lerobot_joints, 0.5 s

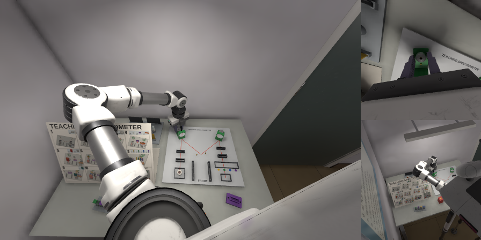R joints -25 106 115 104 79 63 -87, 698 -181 45, 0 0 -100, 23 -97 0, 31. Torso joints 684. Base. Head -20 48. Camera 244 -27 654, 63 -23 -74, -34 -94 0
{"j1.pos": -24.8, "j2.pos": 105.7, "j3.pos": 114.9, "j4.pos": 104.2, "j5.pos": 79.4, "j6.pos": 62.7, "j7.pos": -86.8, "grip.pos": 29, "t1.pos": 684.2, "forward.pos": 0.0, "left.pos": 0.0, "turn_left.pos": 0.0, "pan.pos": -20.0, "tilt.pos": 47.9}

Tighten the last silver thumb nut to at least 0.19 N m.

{"j1.pos": -22.3, "j2.pos": 110.5, "j3.pos": 119.8, "j4.pos": 104.2, "j5.pos": 74.5, "j6.pos": 57.5, "j7.pos": -150.7, "grip.pos": 29, "t1.pos": 684.4, "forward.pos": 0.0, "left.pos": 0.1, "turn_left.pos": 0.0, "pan.pos": -20.0, "tilt.pos": 47.9}
